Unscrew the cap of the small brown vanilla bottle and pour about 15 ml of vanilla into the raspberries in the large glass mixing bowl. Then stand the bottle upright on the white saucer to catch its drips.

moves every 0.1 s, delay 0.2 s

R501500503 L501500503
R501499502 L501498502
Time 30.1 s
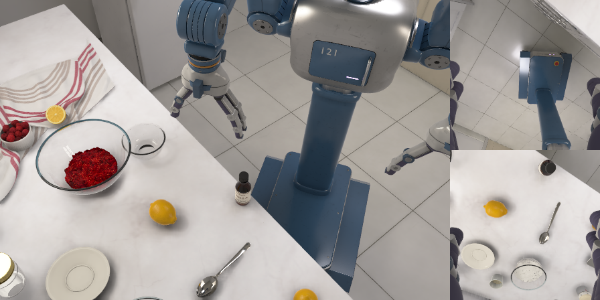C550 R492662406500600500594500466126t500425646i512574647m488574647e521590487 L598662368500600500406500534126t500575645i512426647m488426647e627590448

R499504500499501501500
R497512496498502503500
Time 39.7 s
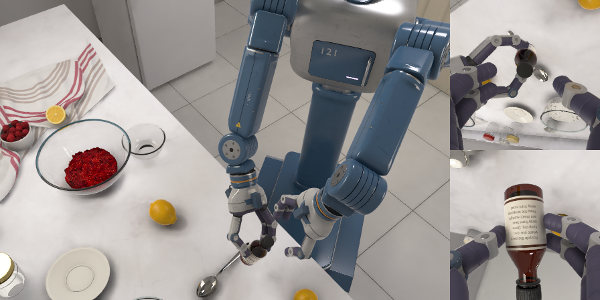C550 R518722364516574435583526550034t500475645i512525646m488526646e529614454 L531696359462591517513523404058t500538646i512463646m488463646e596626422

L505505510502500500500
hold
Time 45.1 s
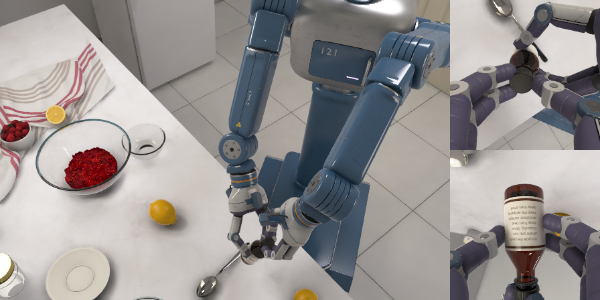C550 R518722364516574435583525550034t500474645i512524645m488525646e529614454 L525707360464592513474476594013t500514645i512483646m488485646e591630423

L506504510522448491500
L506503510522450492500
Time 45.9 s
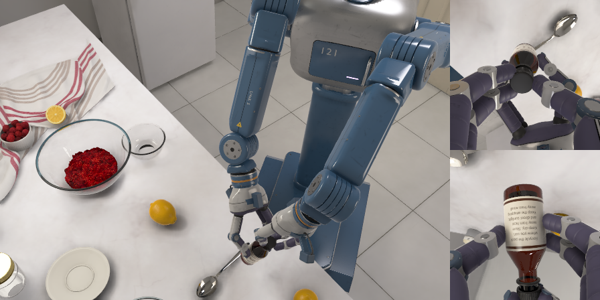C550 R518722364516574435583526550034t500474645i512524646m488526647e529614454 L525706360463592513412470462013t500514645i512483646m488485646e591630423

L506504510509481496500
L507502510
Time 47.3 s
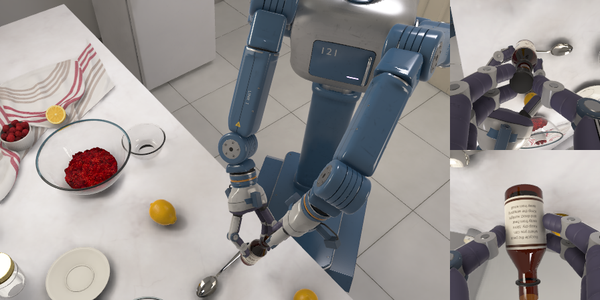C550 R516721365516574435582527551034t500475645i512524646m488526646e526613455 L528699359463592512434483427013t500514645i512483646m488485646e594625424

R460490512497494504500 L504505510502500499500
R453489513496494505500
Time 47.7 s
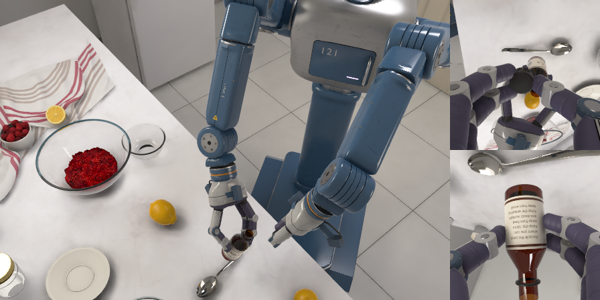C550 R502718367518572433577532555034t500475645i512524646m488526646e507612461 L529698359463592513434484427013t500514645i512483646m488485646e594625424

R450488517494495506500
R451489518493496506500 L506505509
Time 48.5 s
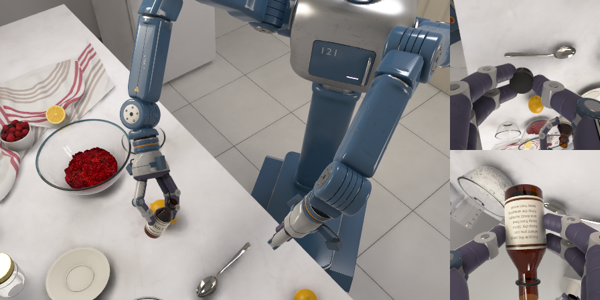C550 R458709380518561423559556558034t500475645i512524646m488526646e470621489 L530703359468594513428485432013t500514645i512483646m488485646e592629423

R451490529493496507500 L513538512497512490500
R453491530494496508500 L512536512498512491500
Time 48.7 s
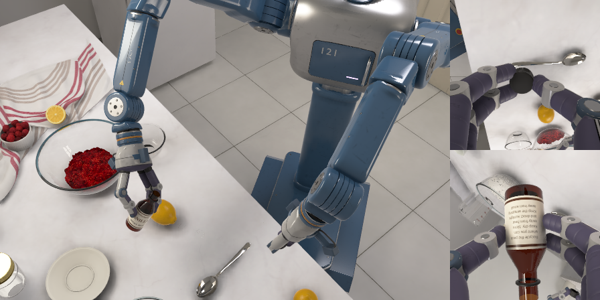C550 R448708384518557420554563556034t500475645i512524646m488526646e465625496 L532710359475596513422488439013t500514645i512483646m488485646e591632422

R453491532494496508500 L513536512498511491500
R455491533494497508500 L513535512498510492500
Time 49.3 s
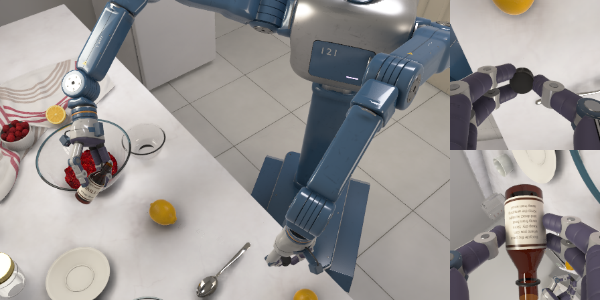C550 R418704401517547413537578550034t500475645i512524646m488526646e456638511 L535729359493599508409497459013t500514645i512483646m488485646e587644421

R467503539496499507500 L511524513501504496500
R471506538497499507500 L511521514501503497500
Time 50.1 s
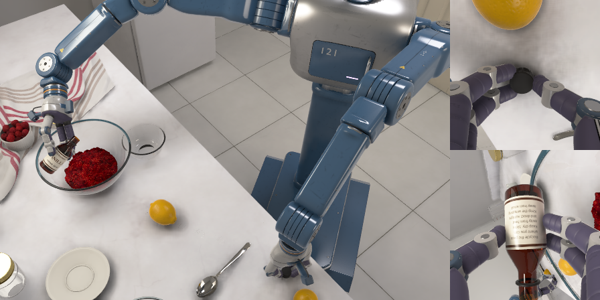C550 R394708424513541410520588543034t500475645i512524646m488526646e453650515 L536743359499600504406501467013t500514645i512483646m488485646e585652420

hold
hold
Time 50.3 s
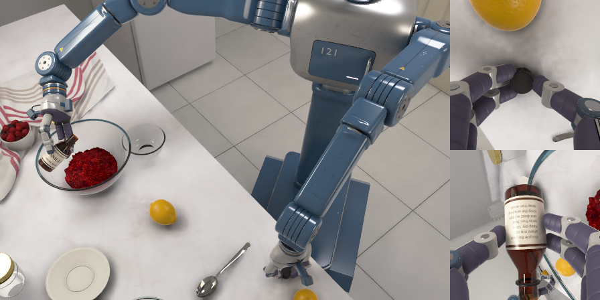C550 R393709425514541410519588543034t500475645i512524646m488526646e453650515 L536743359499600504406501467013t500514645i512483646m488485646e585652420

R504496506497501505500 L511506516t500482492i500517493m500513495
R504496506493501510500 L512507516503501498500t500494498i500506498m500505499
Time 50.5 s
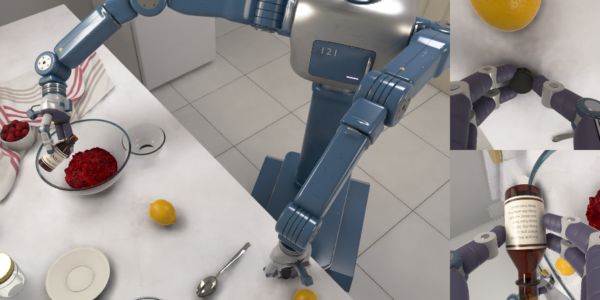C550 R393709425514541410519588543034t500475645i512524646m488526646e453650515 L536743359499600504406501466013t500514645i512483646m488485646e585652420

R504495507490501512500 L511507516t500501500i500499500m500499500
R503495507489501514500 L511507516t500503500i500497500m500497500
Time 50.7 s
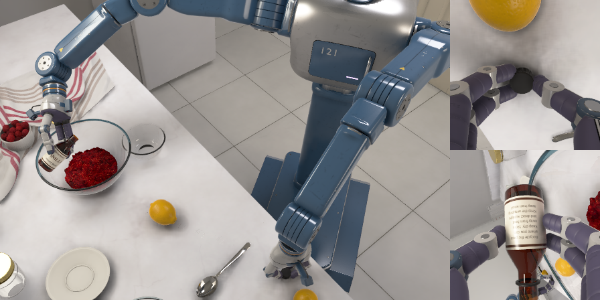C550 R393709425512539409515590540034t500475645i512524646m488526646e453651517 L536743359499600504406501467014t500515645i512483646m488485646e585652420

R503496507489501514500 Lt500505500i500495500m500496500
R504495506490501513500t500526490m500479494 Lt500509500i500492500m500492500
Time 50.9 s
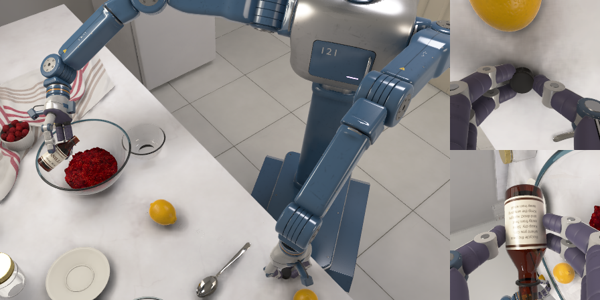C550 R393708425508532406506594532034t500475645i512524646m488526646e453652520 L536743359499600505406501467017t500516645i512482646m488483646e585652420

R504495506492501511500 Lt500510500i500492500m500492500
R503495506493500509500 Lt500509500i500493500m500496500
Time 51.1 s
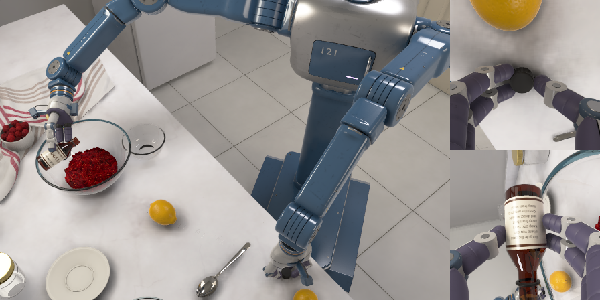C550 R393708425505525403497597525034t500475645i512524646m488526646e452653521 L536743359499600505406501467021t500518645i512479646m488481646e585652420

R504495506494500507500 Lt500507500i500495500
R504495505496501505500 Lt500502500i500500501
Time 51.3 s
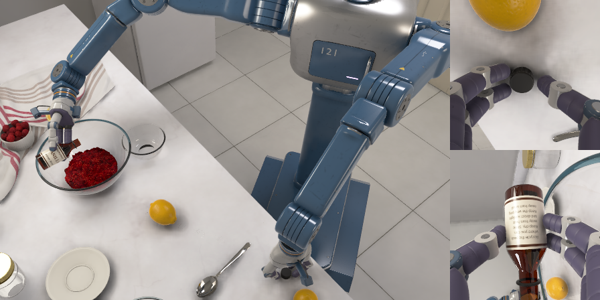C550 R393708425503519402489598519034t500475645i512525646m488526646e452654521 L536743359499600505406501467032t500525645i512475646m488476646e585652420

R503495506498501503500 L511506515t500494499i500504500m500504499
R503495506499500502500 L511505515t500484496i500511498m500511497
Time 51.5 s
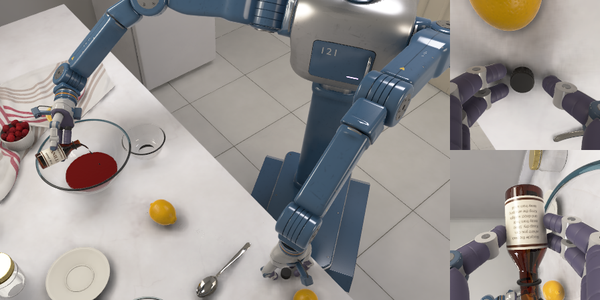C550 R393708425502515401484598515034t500475645i512525646m488527647e452654520 L536743359499600505406501467037t500528645i512473646m488475646e585652420

L511505515t500476492i500518495m500517495
L511504515
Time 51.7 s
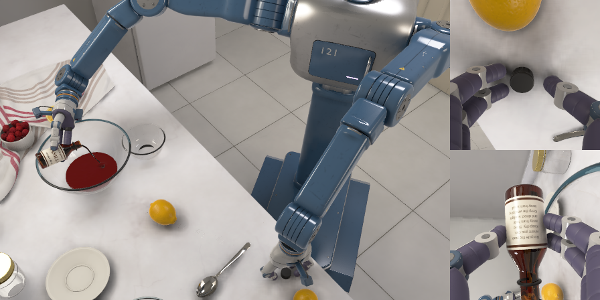C550 R393708425502514401482598513034t500475645i512525646m488527647e452655520 L536743359500600505406501467031t500525644i512475646m488478646e585653420

L511503515t500511504i500494502m500492503
L511502516t500514504i500493502m500490503
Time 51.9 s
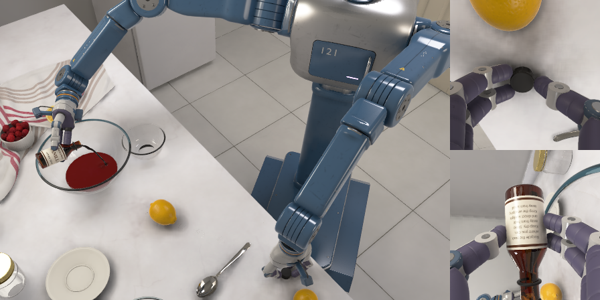C550 R393708425502514401482597513034t500475645i512525646m488527647e452655520 L536743359500600505406501467015t500515642i512481645m488484644e585652420

L511501515t500514504i500493502m500489502
L511501515t500505501i500497501m500496500
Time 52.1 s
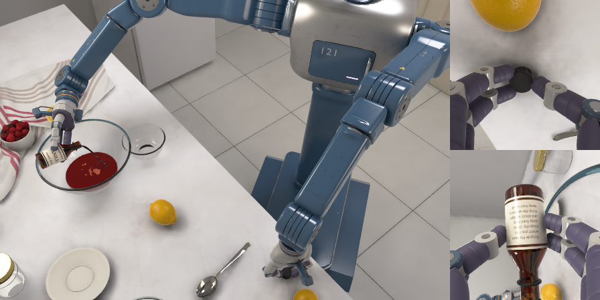C550 R393708425502514401482597513034t500475645i512525646m488527647e452655520 L536742359499600505406501467022t500519644i512479646m488481646e585651420

L511501514t500499500i500500501m500500499
L511499514t500497499i500501500m500502500
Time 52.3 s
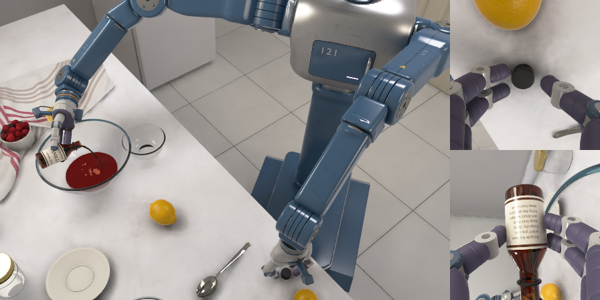C550 R393708425502514401482597513034t500475645i512525646m488527647e452655520 L537741359499600505406501467036t500528646i512475647m488474647e585651420

R503494506503501497500 L514497513
R503494506506501493500 L516494512
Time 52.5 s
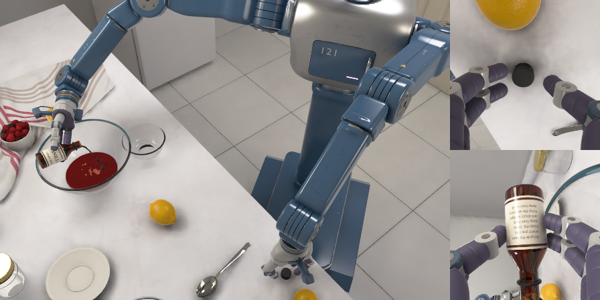C550 R393708425502514401482597513034t500475645i512525646m488527647e452655520 L537740359499600505406501467035t500527646i512475647m488475646e585650420

R503494506509500490500 L518490511503500499500
R503494506510500488500 L520486509
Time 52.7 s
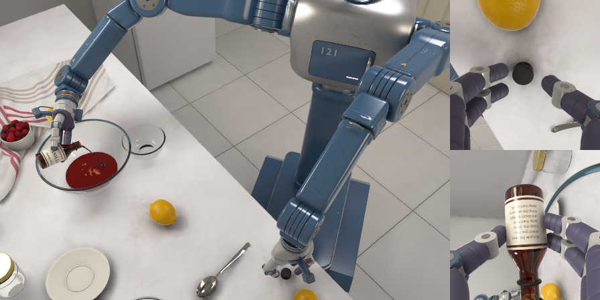C550 R393708425502516401485598515034t500475645i512525646m488527647e452654521 L537738358499600505406501467033t500526645i512476647m488476647e586647420

R504495506510501488500 L522483508502500499500
R504495506510501488500 L523481507
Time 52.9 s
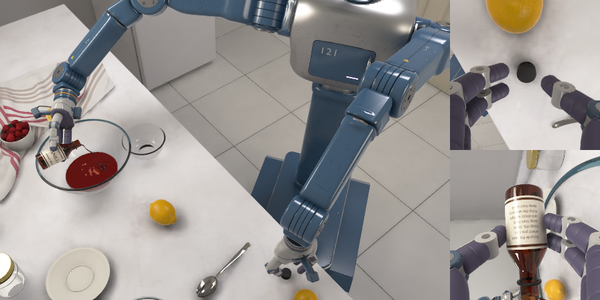C550 R393708425505523403493597522034t500475645i512525646m488527647e452653521 L539733358499600504406500467032t500525645i512476647m488476647e587643420

R503495506509500490500 L520483507
R504495506507500492500 L517489508
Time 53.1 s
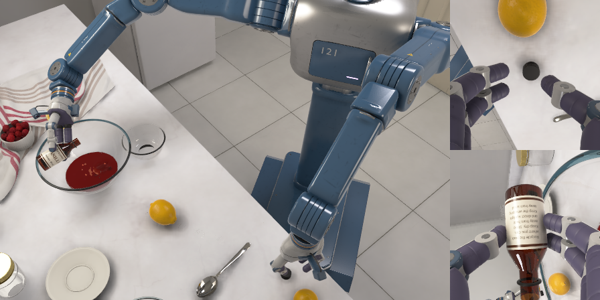C550 R393709425507529404502596529034t500475645i512525646m488527647e453652520 L542728356498600504406500467032t500525645i512476647m488476647e589638421

L512497510
L509503511
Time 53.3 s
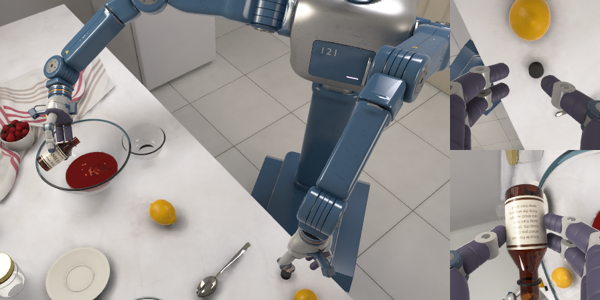C550 R393709425509534406508593535034t500475645i512525646m488527647e453651518 L545723355498600504406500467032t500525645i512476647m488476647e590635421

hold
hold
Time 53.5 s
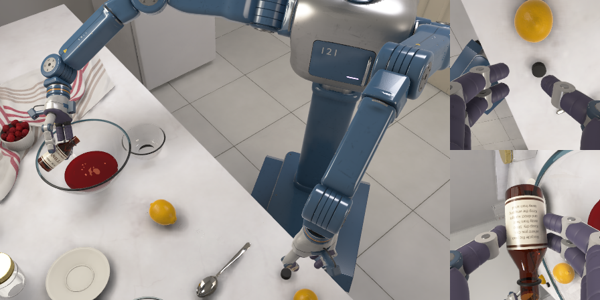C550 R393709425510535407511592536034t500475645i512525646m488527647e453651518 L546722355498600504406500467032t500525645i512476647m488476647e590635421

hold
hold
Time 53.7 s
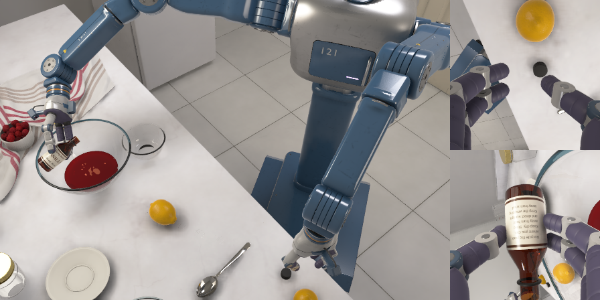C550 R393709425510535407511593536034t500475645i512525646m488527647e453651518 L546722355499600505406500467032t500525645i512476647m488476647e590635421

hold
R504495506
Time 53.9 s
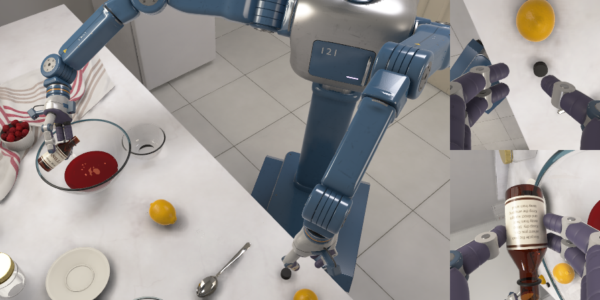C550 R393709425510535407511593536034t500475645i512525646m488527647e453651518 L546722355499600505406500467032t500525645i512476647m488476647e590635421

hold
hold
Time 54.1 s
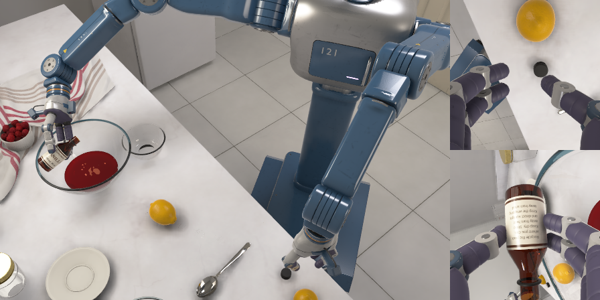C550 R393709425510535407511593536034t500475645i512525646m488527647e453651518 L546722355499600505406500467032t500525645i512476647m488476647e590635421

R504492502500502498500
R505490497500503496500
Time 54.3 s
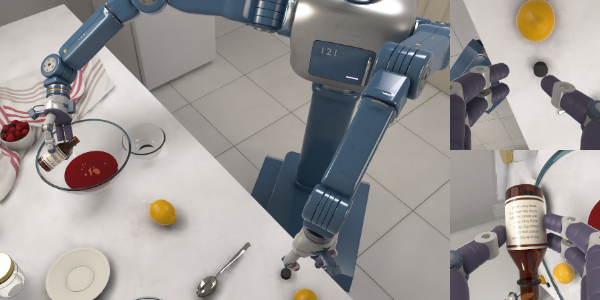C550 R393709425510535407511593536034t500475645i512525646m488527647e453651518 L546722356499600505406500467032t500525645i512476647m488476647e590635421

R507487490500506493500
R508485483499508490500
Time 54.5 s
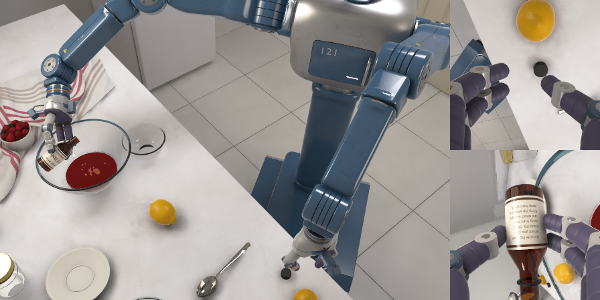C550 R393708424509535407513592536034t500475645i512525646m488527647e453650518 L546722356499600505406500467032t500525645i512476647m488476647e590635421

R508485477499510488500 L506504510
R510488473500512486500
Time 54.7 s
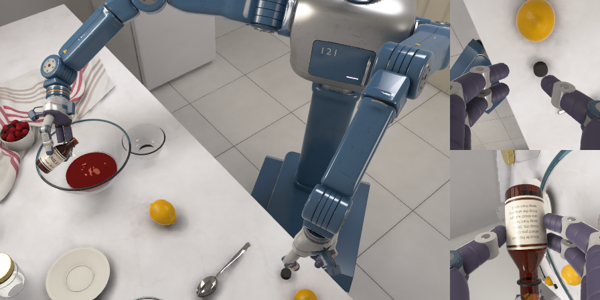C550 R394706420507534406520592535034t500475645i512525646m488527647e453648517 L546722356499600505406500467032t500525645i512476647m488476647e590635421

R510491472500512486500
R510494473501512486500
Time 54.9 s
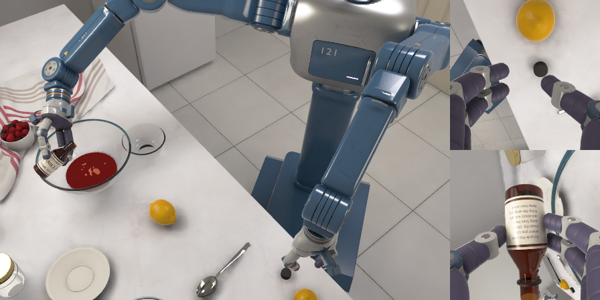C550 R395704413504533406531589532034t500475645i512525646m488527647e454646514 L546722355499600505406500467032t500525645i512476647m488476647e590635421

R510497473501513486500
R510498473501513485500
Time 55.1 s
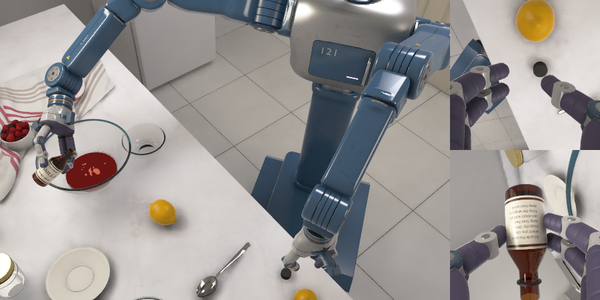C550 R397703406499533406543585529034t500475645i512525646m488527647e455643509 L546722355499600505406500467032t500525645i512476647m488476647e590635421

R511499474501513486500
R511500474501513486500
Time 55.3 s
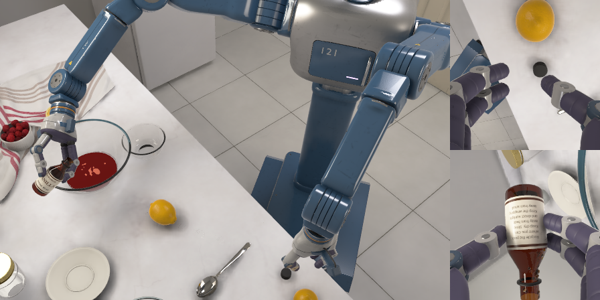C550 R399703399494534406555580525034t500475645i512525646m488527647e456641504 L546722355499600504406500467032t500525645i512476647m488476647e590635421

R511501475501513486500
R511501476502512486500
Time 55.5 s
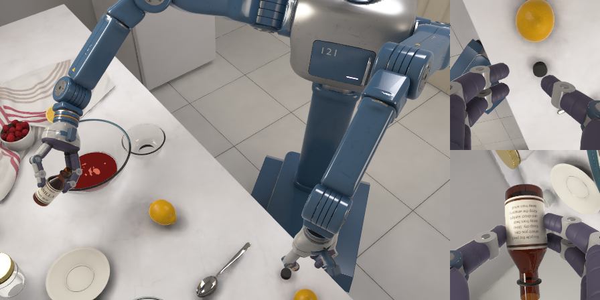C550 R402703392489536407565573520034t500475645i512525646m488527647e458638498 L546722355499600504406500467032t500525645i512476647m488476647e590635421

R512503476502512486500
R513504476501513486500
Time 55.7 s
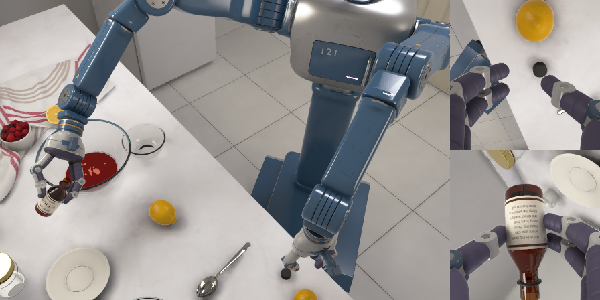C550 R404704385485538409575565515034t500475645i512525646m488527647e461637492 L546722355499600504406500467032t500525645i512476647m488476647e590635421

R514506477501513486500
R513507479501513486500
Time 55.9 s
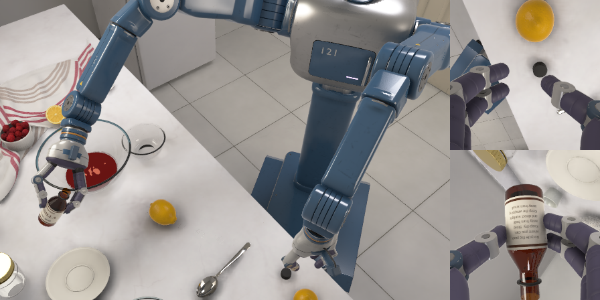C550 R406706379482541411582556509034t500475645i512525646m488527647e464636486 L546722355499600504406500467032t500525645i512476647m488476647e590635421

R513508481500513486500
R514511483500513487500
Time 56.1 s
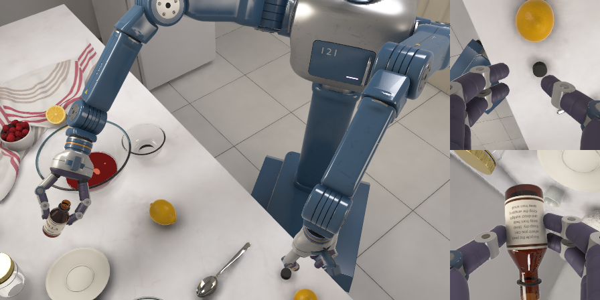C550 R409707373478545413588547502034t500475645i512525646m488527647e467636479 L546722355499600504406500467032t500525645i512476647m488476647e590635421

R514514486500513487500
R514517489500513486500
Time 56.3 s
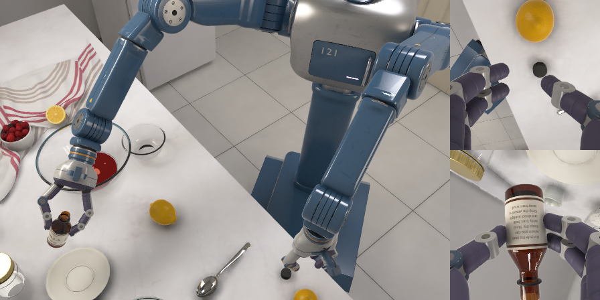C550 R411710368475547415593537493034t500475645i512525646m488527647e471637474 L546722355499600504406500467032t500525645i512476647m488476647e590635421

R514519492500513486500
R513522495500513486500
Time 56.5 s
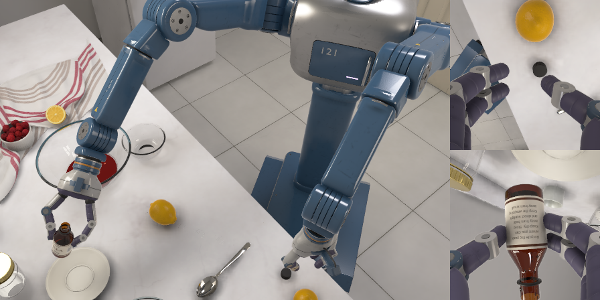C550 R413713364472550418595528485034t500475645i512525646m488527647e473639469 L546722355499600504406500467032t500525645i512476647m488476647e590635421

R511522499499513488500
R510522503499512489500
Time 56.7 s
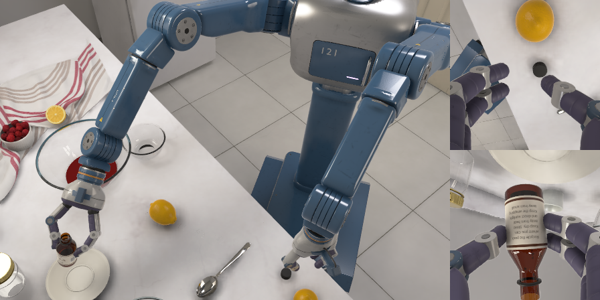C550 R414718360470554421595517475034t500475645i512525646m488527647e476642464 L546722355499600504406500467032t500525645i512476647m488476647e590635421

R509518507499510491500
R508515510499509493500
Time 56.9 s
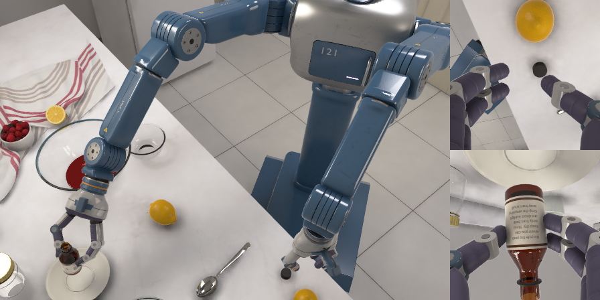C550 R415723358468557424594508466034t500475645i512525646m488527647e478646461 L546722355499600504406500467032t500525645i512476647m488476647e590635421

R508510512499507495500
R508506513500504497500
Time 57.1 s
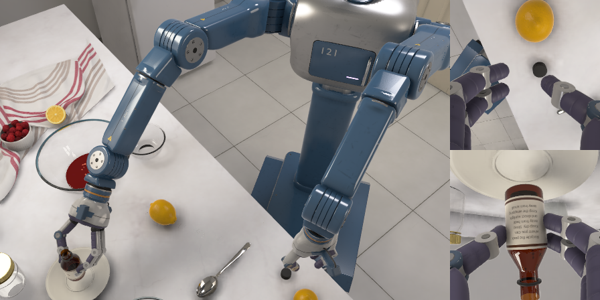C550 R415727357466559426592502460034t500475645i512525646m488527647e478649460 L546722355499600504406500467032t500525645i512476647m488476647e590635421

R508503513500502499500
hold
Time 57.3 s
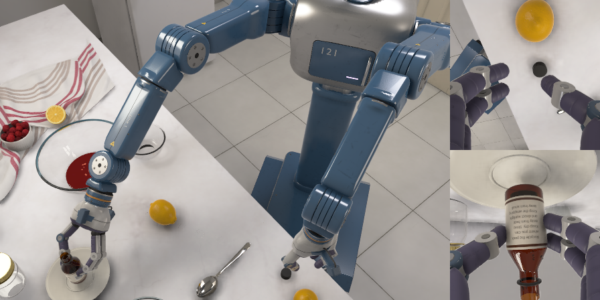C550 R415729357465560428590499456034t500475645i512525646m488527647e479650459 L546722355499600504406500467032t500525645i512476647m488476647e590635421

R509500513499500500500
hold
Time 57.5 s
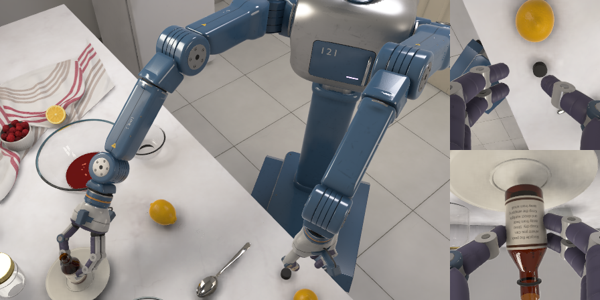C550 R414730357465561429589498455034t500475645i512525646m488527647e479651459 L546722355499600504406500467032t500525645i512476647m488476647e590635421

hold
hold
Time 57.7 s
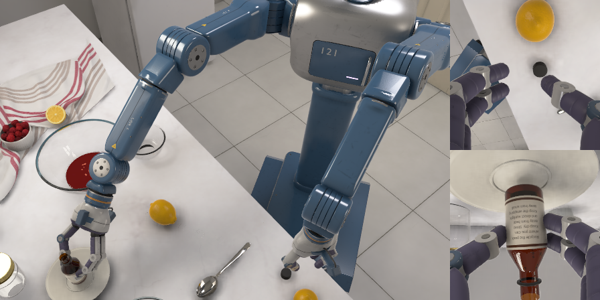C550 R414729357465560428589498455034t500475645i512525646m488527647e479651459 L546722355499600505406500467032t500525645i512476647m488476647e590635421

hold
hold
